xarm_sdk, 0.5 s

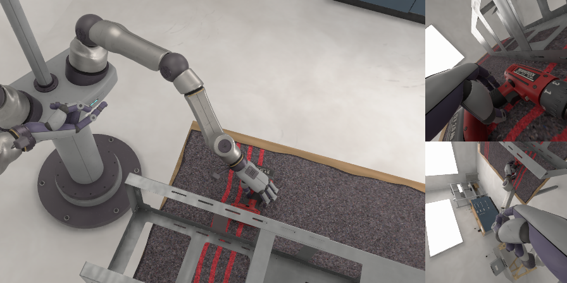R 431 -84 555, -36 86 36, 45 49 -74, 0, tips 36 86 104, 29 124 133, 6 28 83, -11 24 77. L 834 241 32, 30 5 -95, -94 -15 -30, 55, tips 17 -16 137, 26 -87 138, 5 -87 138, -15 -87 134. Camera 1069 -342 1399, -32 40 -86, 72 69 6
right.set_servo_cartesian([430.8, -84.2, 554.8, -64.3, -34.2, 7.3])
right.set_gripper_position(0)
right.move_thumb(35.6, 86.0, 103.5)
right.move_index(29.4, 124.1, 133.0)
right.move_middle(5.5, 27.7, 83.3)
right.move_ring(-10.5, 24.3, 77.2)
left.set_servo_cartesian([833.9, 240.9, 31.6, -162.5, 0.3, -81.1])
left.set_gripper_position(439)
left.move_thumb(16.6, -15.7, 136.8)
left.move_index(25.7, -86.5, 137.8)
left.move_middle(5.5, -86.9, 138.2)
left.move_ring(-15.0, -86.8, 134.1)

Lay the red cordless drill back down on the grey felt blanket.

right.set_servo_cartesian([430.9, -84.2, 554.8, -64.5, -34.3, 7.5])
right.move_thumb(35.5, 86.0, 103.5)
right.move_index(29.3, 123.4, 133.0)
right.move_middle(5.5, 28.0, 83.1)
right.move_ring(-10.6, 24.3, 77.0)
left.set_servo_cartesian([811.5, 241.4, 85.7, -162.5, 0.3, -81.1])
left.set_gripper_position(527)
left.move_thumb(16.1, -9.8, 137.3)
left.move_index(25.8, -92.1, 137.9)
left.move_middle(5.5, -92.8, 138.2)
left.move_ring(-15.2, -92.8, 134.1)
